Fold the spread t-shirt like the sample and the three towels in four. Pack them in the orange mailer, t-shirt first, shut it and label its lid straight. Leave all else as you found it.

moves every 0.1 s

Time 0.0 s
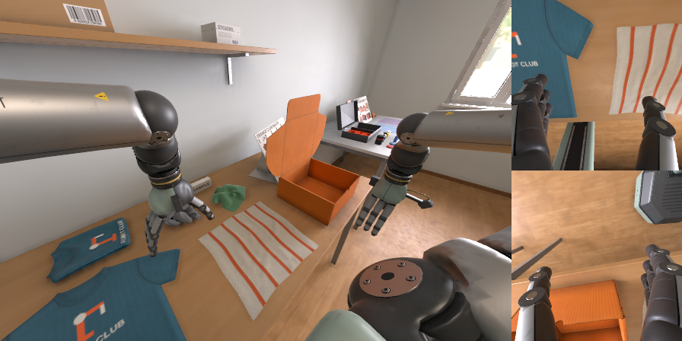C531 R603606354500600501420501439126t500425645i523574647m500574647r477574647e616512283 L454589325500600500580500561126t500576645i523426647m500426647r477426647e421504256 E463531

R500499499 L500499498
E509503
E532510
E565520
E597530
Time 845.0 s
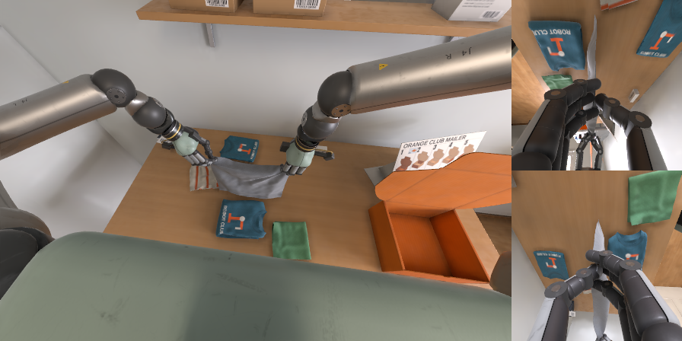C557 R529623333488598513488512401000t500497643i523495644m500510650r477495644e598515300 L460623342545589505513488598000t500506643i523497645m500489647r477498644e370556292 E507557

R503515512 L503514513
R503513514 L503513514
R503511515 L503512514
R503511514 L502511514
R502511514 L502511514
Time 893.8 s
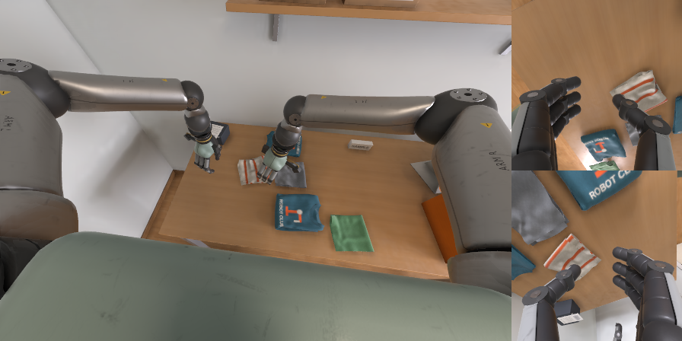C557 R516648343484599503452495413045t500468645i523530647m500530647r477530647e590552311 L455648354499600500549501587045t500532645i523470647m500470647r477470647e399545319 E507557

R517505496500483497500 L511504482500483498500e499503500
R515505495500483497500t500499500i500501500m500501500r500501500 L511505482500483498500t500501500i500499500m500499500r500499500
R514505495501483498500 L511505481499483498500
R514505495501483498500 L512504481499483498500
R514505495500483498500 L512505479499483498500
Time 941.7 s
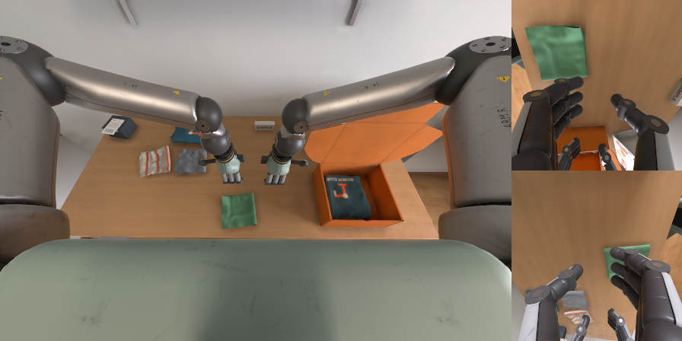C560 R516644330489598514500514401039t500471645i523527647m500528647r477527647e589541319 L481644330510598514500486599039t500529645i523473647m500473647r477473647e407541317 E500560

R497501496499507500500m500501500r500501500 L493498498
R497503494499510500500 L491497497500502501500
R497504493499512500500 L489496496500503501500
R496506492498514500500t500499500i500501500 L486496496499503501500
R494507491498516500500r500501500 L484496497499503501500
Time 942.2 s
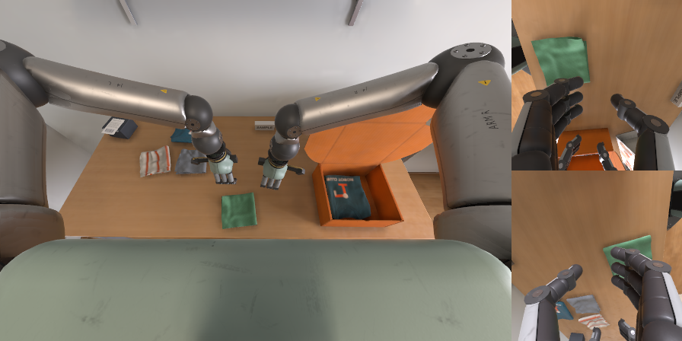C560 R514647327492599513478511403040t500470645i523528647m500528647r477528647e586544320 L474642329510599512504487599039t500529645i523473647m500473647r477473647e402539315 E500560

R493507491498517499500t500499500m500501500 L483496497500504501500
R494508492498516499500 L482496496500504501500
R494509492497516500500t500499500i500501500r500501500 L481496496499503501500
R494509492498517500500 L481496496499503501500
R494510491498516500500t500499500i500501500m500501500 L481496496499504501500
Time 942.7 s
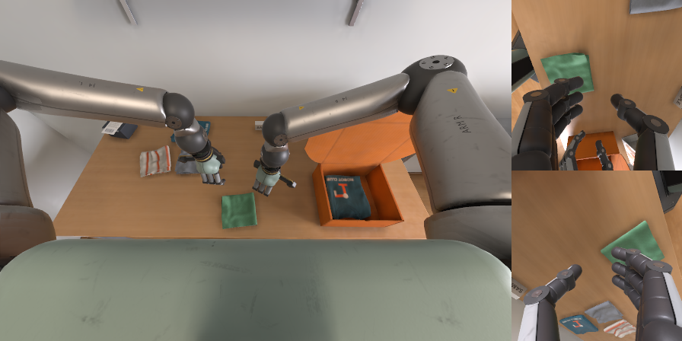C560 R511652323497599510449507415042t500469645i523529647m500529647r477529647e579549322 L464641327509599511512488599039t500529645i523473647m500473647r477473647e393538309 E500560

R494511492498516500500 L480496496500504501500
R494511492498516500500t500498500i500501500m500501500r500501500e488509502 L479497496500503501500e486495488
R493511492498516500500t500499500 L479497496499503502500e485495488
R493512493498517500500t500498500i500502500m500501500r500501500 L479496497499504501500e484498486
R494512492498516500500t500499500 L479497497499504501500
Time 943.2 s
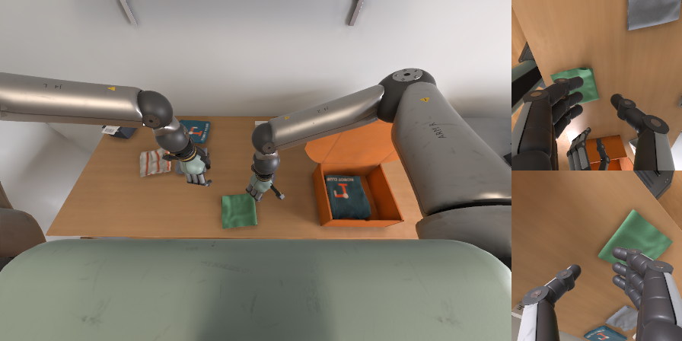C560 R507659320499600507425504434044t500468645i523530647m500530647r477530647e573555323 L452639326508599509519490598039t500529645i523473647m500473647r477473647e384536301 E500560

R494512493498516501500m500501500r500501500 L478497497500503501500
R494513493498516502500t500499500m500501500 L478497496500503501500
R493514493498516502500m500501500r500501500 L478496496500503501500
R493514493498516503500m500501500r500501500 L477497497500503500500
R493515493498516503500t500499500i500501500m500501500r500501500 L475497497500503500500
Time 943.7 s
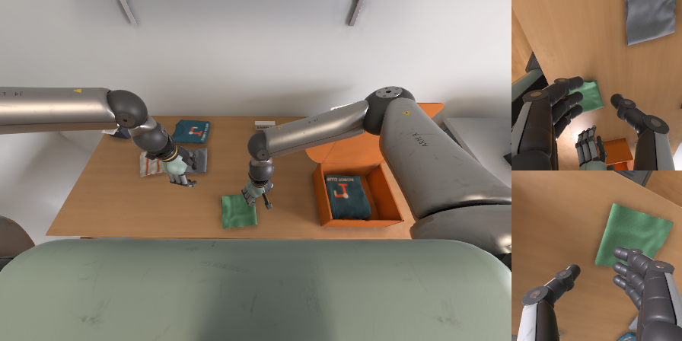C560 R503667316497600503408499460046t500467645i523531647m500531647r477531647e570564322 L439638325508599508524490596039t500529645i523473647m500473647r477473647e374537291 E500560

R493516493499516503500m500501500r500501500 L475497497500503500500
R493518493499516503500t500499500m500501500r500501500 L474497496501503500500
R493519493498516504500m500501500 L473497496501503500500e486501476
R492519494498516504500t500499500i500501500m500501500r500501500 L472497497500503501500
R492519494498516503500 L473497498500503501500
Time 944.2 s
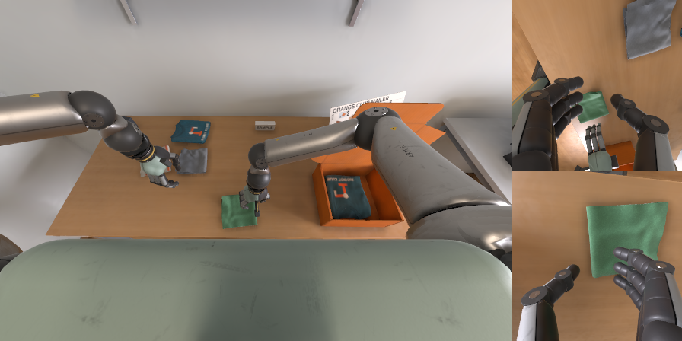C560 R498677313492600501401492490048t500466645i523532647m500532647r477532647e571574320 L424637324508599509530489595039t500529645i523473647m500473647r477473647e365538277 E500560

R493518495499515503500 L475498497500503500500
R494517495499513503500t500499500m500501500r500501500 L476498497500503500500
R496513496499510502500 L481498498
R497509496499507502500e498506498 L488498498500501500500
R499504498 L495499499
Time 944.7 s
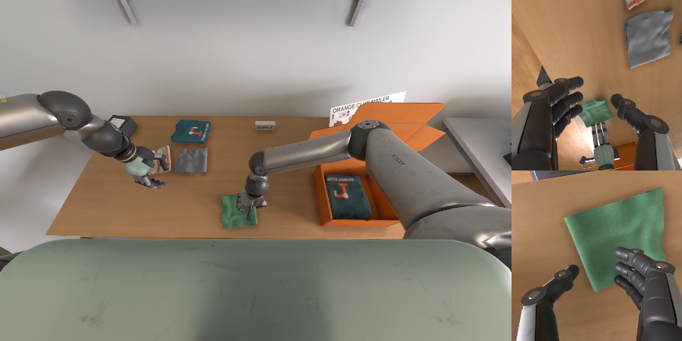C560 R496685311489599501401489510050t500466645i523532647m500533647r477533647e570582317 L414636323509599508534489593039t500529645i523473647m500473647r477473647e360541266 E500560

L499499499
hold
hold
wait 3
L502499499
hold
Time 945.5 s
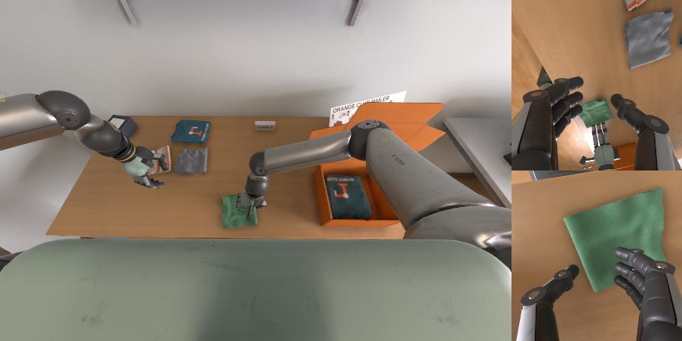C560 R495685312488599501401488510050t500466645i523532647m500533647r477533647e570582317 L413636323509599508534489594039t500529645i523473647m500473647r477473647e360541266 E500560

hold
hold
R499502499500499499500
R497504499500497498500m500499500r500499500
R496505499501495498500
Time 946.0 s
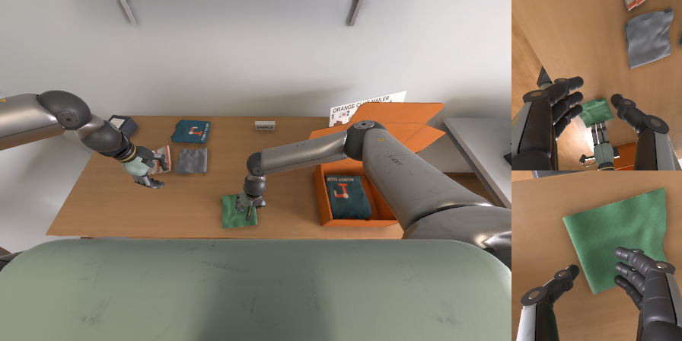C560 R494686312490600501401490507049t500466645i523532647m500533647r477533647e568582317 L414636323509599508534489594039t500529645i523473647m500473647r477473647e360541266 E500560

R495506499501493497500t500501500i500499500
R494508499500492496500m500499500r500499500
R493509500500492496500t500502500i500498500m500498500r500499500
R494509500500492497500t500504499i500498499r500498499
R495507499500493497500t500501500i500499500m500499500r500499500
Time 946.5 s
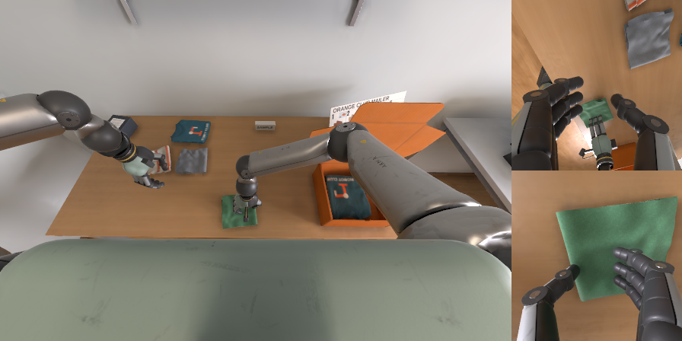C560 R491691312497600499400497492046t500468645i523531647m500531647r477531646e558583317 L414636323509599508534489594039t500529645i523473647m500473647r477473647e360541266 E500560

R496505499500495497500
R497504500501496498500
R499504500
R501504499
R501503499
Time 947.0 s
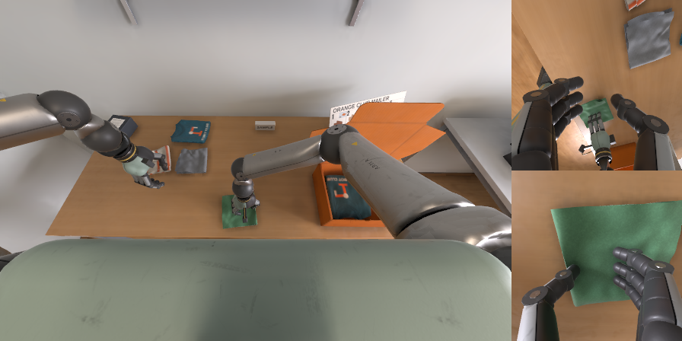C560 R490694312499600500401499487046t500468645i523531647m500531647r477531647e554584317 L414636323509599508534489594039t500529645i523473647m500473647r477473647e360541266 E500560

hold
R501501499
Rt500502500i500498500m500498500r500498500
Rt500503500
Rt500507498i500495499m500496499r500496499
Rt500511498i500493499m500494499r500494499
Rt500510498m500494499r500494499
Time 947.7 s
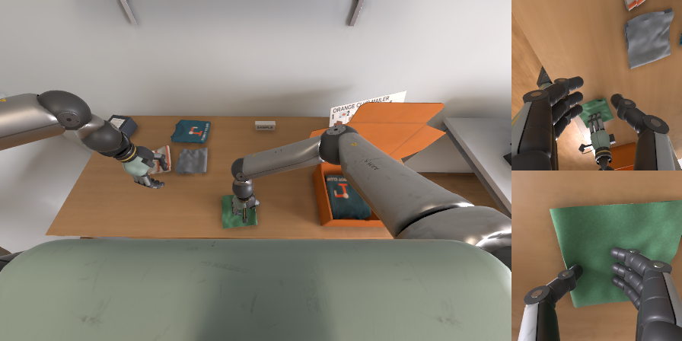C560 R490694312499600500401500488036t500473644i523527646m500527646r477527646e553585316 L414636323509599508534489594039t500529645i523473647m500473647r477473647e360541266 E500560

Rt500509498i500495499m500495499r500495499
Ri500495499m500495499r500495499
Rt500503500m500497500r500497500
Rt500502500m500497500r500497500
Rt500494502i500502501m500501501r500501501
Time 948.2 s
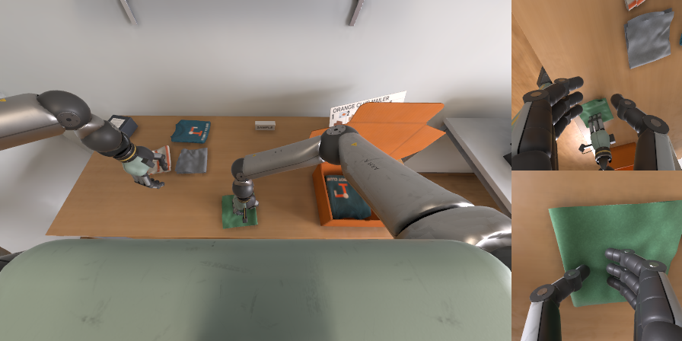C560 R490694312499600500401499488022t500482643i523520645m500521645r477521645e553585316 L414636323509599508534489594039t500529645i523473647m500473647r477473647e360541266 E500560

Rt500496502i500501501m500501501r500501501
Rt500497502m500502501
Rt500504500i500498500m500499500r500499500
Rt500509498i500496499m500496499r500496499
Rt500510497i500495499m500495499r500495499
Rt500508497i500495499m500495499r500495499
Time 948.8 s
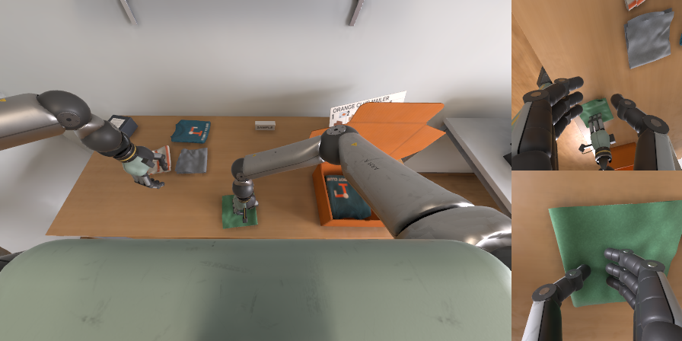C560 R490694312499600500401499488017t500484643i523519646m500519646r477519646e553585316 L414636323509599508534489594039t500529645i523473647m500473647r477473647e360541266 E500560

Rt500506498i500496499m500496499r500496499
Rt500504499i500497499m500496499r500496499
Rt500495503i500500501m500501501r500500501
Ri500503502m500503502r500503502
Rt500497502i500501501m500501501r500501501
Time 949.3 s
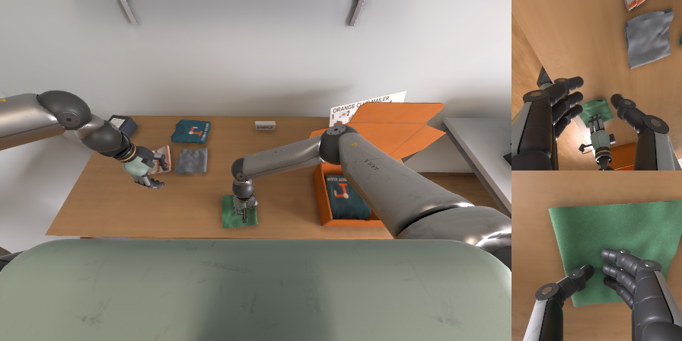C560 R490694312499600500401499488013t500486643i523516646m500517646r477517646e553585316 L414636323509599508534489594039t500529645i523473647m500473647r477473647e360541266 E500560

Rt500497502i500500501m500501501r500500501
Rt500500501i500497500m500496500r500496500
Ri500499500m500499500r500499500
Rt500506498i500497499m500497499r500497499
Rt500510496i500495498m500495498r500495498
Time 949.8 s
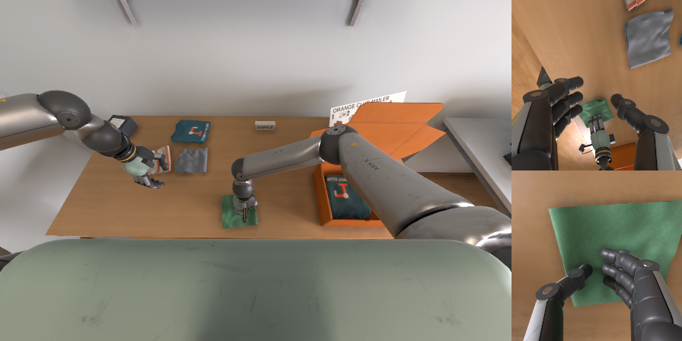C560 R490694312499600500401499488011t500487644i523515646m500515646r477515646e553585316 L414636323509599508534489594039t500529645i523473647m500473647r477473647e360541266 E500560

Rt500510496
Ri500496499
R501499499t500502500i500499500m500499500r500499500
R501499499500500499500t500495504i500501502m500501502r500501502
Rt500497504i500499502m500499502r500499502
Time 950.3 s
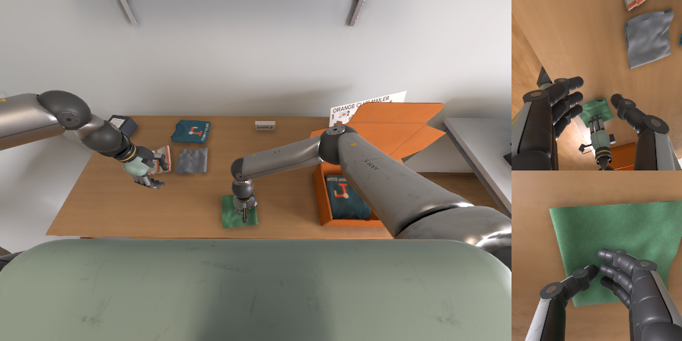C560 R490694312500600500401500488003t500492643i523511646m500512646r477512646e553585316 L414636323509599508534489594039t500529645i523473647m500473647r477473647e360541266 E500560

R500498499t500499503r500498501
Rt500502501i500496500m500496500r500496500
R501497499t500504500i500495500m500495500r500495500
Rt500505500i500495500m500495500r500495500
Rt500505500i500495500m500495500r500495500
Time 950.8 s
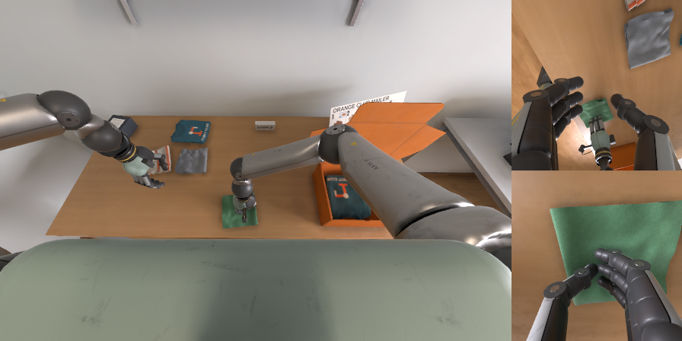C560 R490693312500600500401500487000t500493645i523507647m500509647r477507647e553584316 L414636323509599508534489594039t500529645i523473647m500473647r477473647e360541266 E500560

R501499499t500505500i500495500m500494500r500495500
Ri500494500m500493499r500495500
Rm500492499r500496500
Rt500506497i500498499m500494497r500498499
Rt500511495i500497498m500492496r500497498
Rt500515493i500495497m500490495r500495497
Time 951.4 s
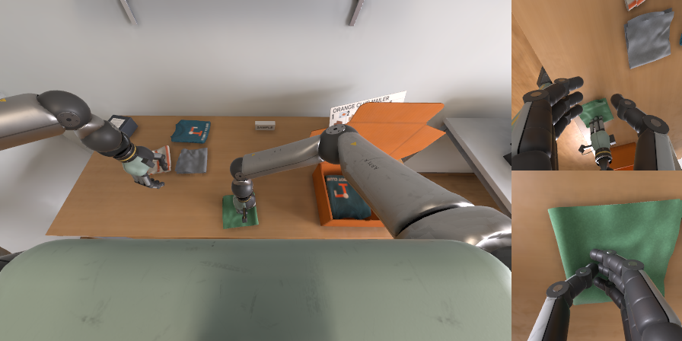C560 R490693312500600500401500488000t500495646i523500646m500508648r477500646e553584316 L414636323509599508534489594039t500529645i523473647m500473647r477473647e360541266 E500560

Rr500496498
hold
Rm500487495
Rt500496500i500508503m500494498r500507503
Rt500495500
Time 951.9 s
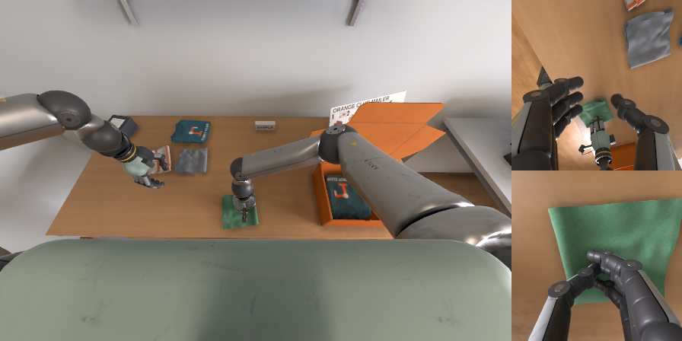C560 R490693312500600500401500488000t500496645i523499645m500510649r477499645e553584316 L414636323509599508534489594039t500529645i523473647m500473647r477473647e360541266 E500560

Ri500507502m500495498
hold
Rt500501499m500496499r500501500
Rt500503498i500500499m500496498r500500499
hold
Ri500499500
Rt500504498i500499500m500496498r500499500
hold
R501497499t500503499
R501496499
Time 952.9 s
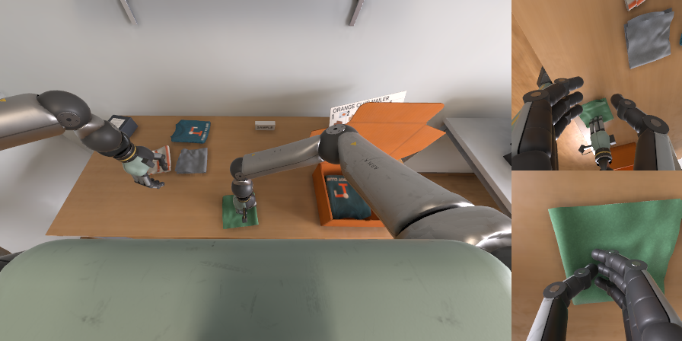C560 R490693312500600500401500488000t500494644i523503646m500508647r477502646e553584317 L414636323509599508534489594039t500529645i523473647m500473647r477473647e360541266 E500560

R501495500t500501499i500502500m500497499r500502500
R501494499t500499499m500498499
R501495499t500494500i500507500m500503499r500507500
R501497499t500497501i500503501m500500499r500504501
R501498499t500495501i500506501m500503500r500506501
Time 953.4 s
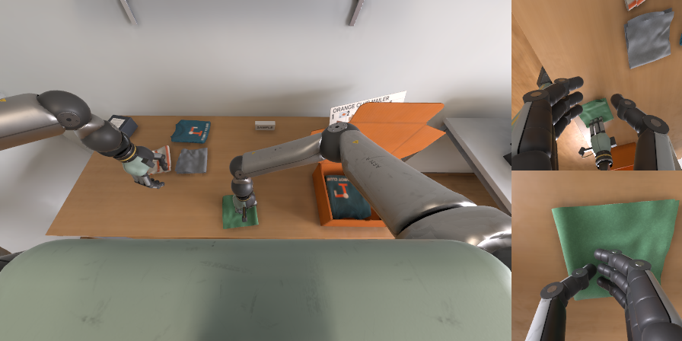C560 R490691312500600500401500488000t500491644i523506646m500508647r477506646e553583317 L414636323509599508534489594039t500529645i523473647m500473647r477473647e360541266 E500560

Rt500498500i500503500m500502500
R502499499t500495500i500506500m500505500r500506500
R503500499500499501500t500499500i500501500m500501500r500501500
R503500499t500497500i500504500m500503500r500504500
R503500499i500502500m500501500r500501500
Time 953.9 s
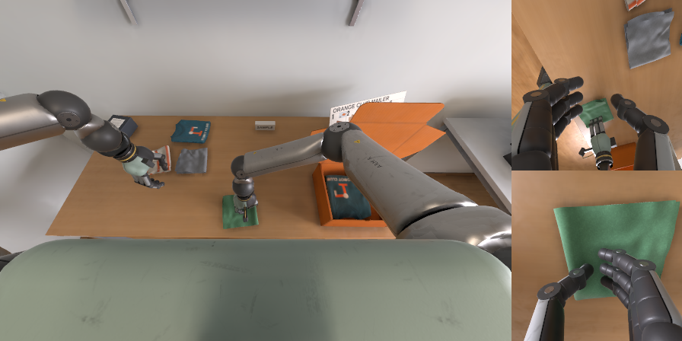C560 R490691312500600500401500487007t500487645i523511646m500512647r477512647e554583317 L414636323509599508534489594039t500529645i523473647m500473647r477473647e360541266 E500560

Rt500495500i500505500m500505500r500505500
R502500498t500499500i500501500m500501500r500501500
R502501498t500496500i500504500m500504500r500504500
R502501499t500499500i500501500m500501500r500501500
R502501499t500495500i500505500m500505500r500505500
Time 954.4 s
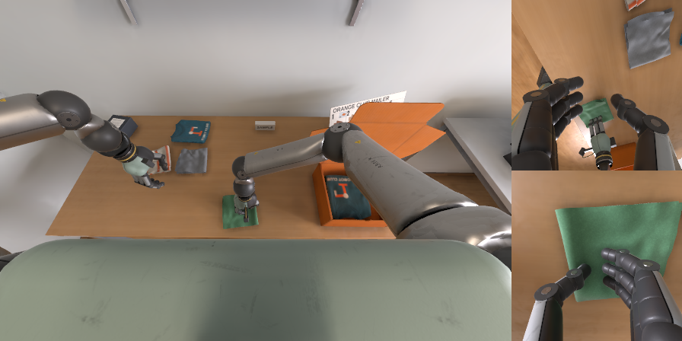C560 R491691312500600500401499487015t500483645i523516646m500516647r477516647e555583317 L414636323509599508534489594039t500529645i523473647m500473647r477473647e360541266 E500560

R501502499t500499500i500501500m500501500r500501500
R501504499t500496500i500504500m500504500r500504500
R501505499t500494500i500506500m500506500r500506500
R501505499t500490500i500510500m500510500r500510500
R500504499t500488500i500511500m500511500r500511500
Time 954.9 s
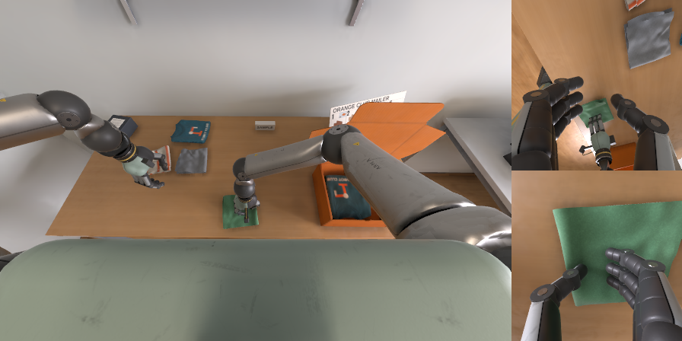C560 R491694312500600500401500487028t500477645i523522646m500522647r477522647e555585316 L414636323509599508534489594039t500529645i523473647m500473647r477473647e360541266 E500560

R500503499t500491500
R501502499t500493500
Rt500494500m500503500r500504500
Rt500494500i500502500m500503500
Rt500494500
Rt500494501m500503500r500503500
Rt500498501i500500501m500500501r500501500
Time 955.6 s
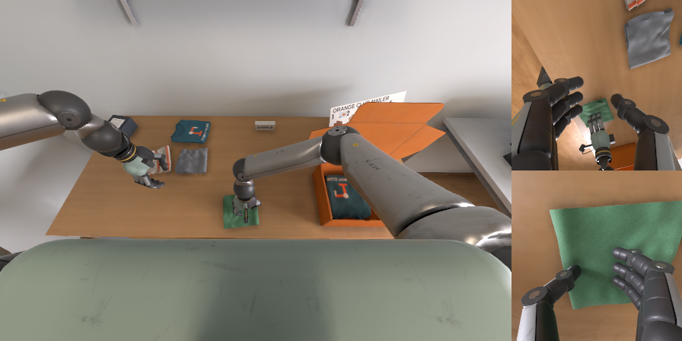C560 R491695312499600500401499487044t500469644i523530646m500530646r477530646e554585316 L414636324509599508534489594039t500529645i523473647m500473647r477473647e360541266 E500560

Rt500501500i500499500m500499500r500499500
Rt500506500i500497500m500496500r500496500
Rt500510498i500495499m500494499r500494499
Rt500510498i500495499
Rt500509498i500494499m500494499r500495499
R502501499t500507499i500495500m500495500r500495500
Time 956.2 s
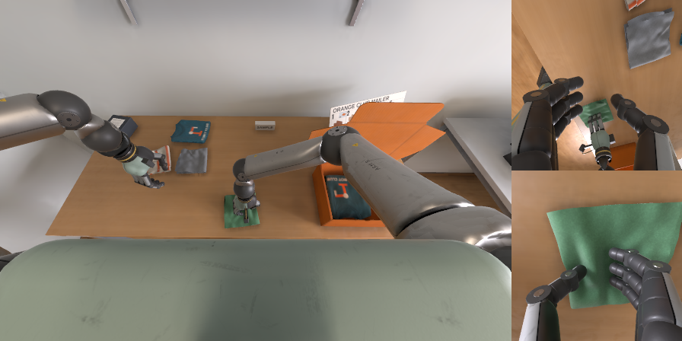C560 R491695312499600500401499487029t500478643i523525646m500525646r477524645e554585316 L414636323509599508534489594039t500529645i523473647m500473647r477473647e360541266 E500560

Ri500495500m500495500r500495500
Ri500497500
Rt500503500i500496500m500496500r500496500
Rt500501501i500498500r500498500
Rt500503500i500497500m500496500r500497500
Ri500497500r500497500
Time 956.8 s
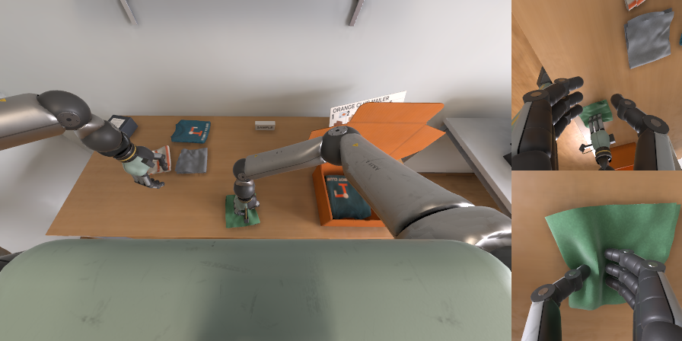C560 R491695312499600500401499487019t500483643i523519646m500519646r477519645e555585316 L414636324509599508534489594039t500529645i523473647m500473647r477473647e360541266 E500560

Rt500505499i500496500m500496500r500496500
Rm500496499
Rt500505499i500496499m500496499r500497499
Rt500505499i500496499m500496499r500497499
Rm500496499r500497499
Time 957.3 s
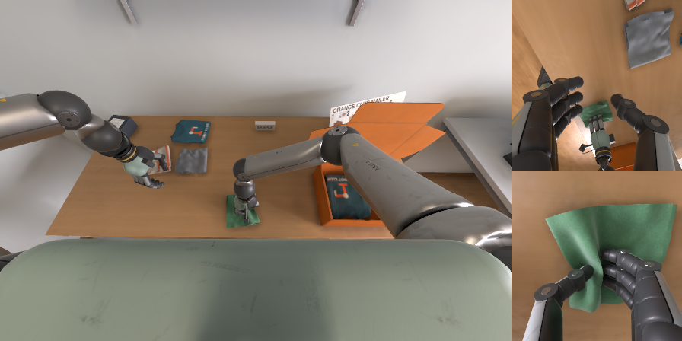C560 R491695312499600500401499487011t500488642i523515645m500516645r477515645e555585316 L414636324509599508534489594039t500529645i523473647m500473647r477473647e360541266 E500560

Ri500497500r500497500
Rt500503499m500496500r500497500
Ri500498500
Rt500503500i500498500m500496500r500498500
R502500499i500498500r500498500
Ri500498500r500498500
Rt500504499i500497500m500496499r500497500
R502500499m500495499
R501500499500500499500i500497499
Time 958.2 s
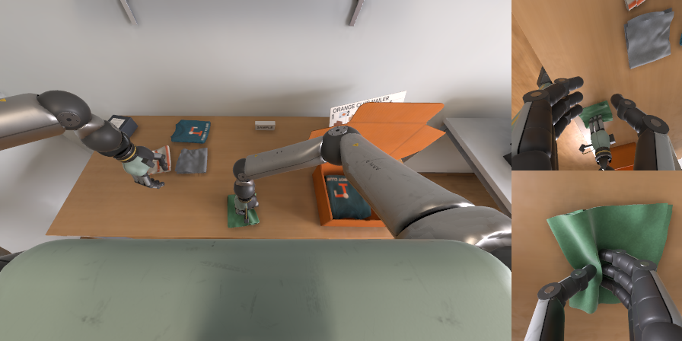C560 R491695312499600500401499487005t500491642i523511646m500513646r477510645e555585316 L414636323509599508534489594039t500529645i523473647m500473647r477473647e360541266 E500560

R501500499t500504499i500497499m500495499r500498499
R501499499m500495499r500498499
hold
R502498499t500505499m500495499r500498500
Ri500498500
Rt500505498m500494498r500498500
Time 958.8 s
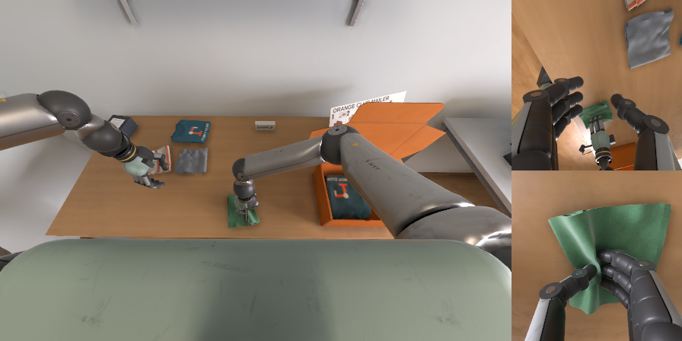C560 R491694312500600500401500487003t500492643i523509645m500512646r477508645e554585316 L414636323509599508534489594039t500529645i523473647m500473647r477473647e360541266 E500560

R500499499t500505498i500497500r500497500
Ri500497499m500493498r500497499
Rt500506498i500497499
Ri500497499
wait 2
Rr500498499
R501499499
R501497499t500507497m500492497
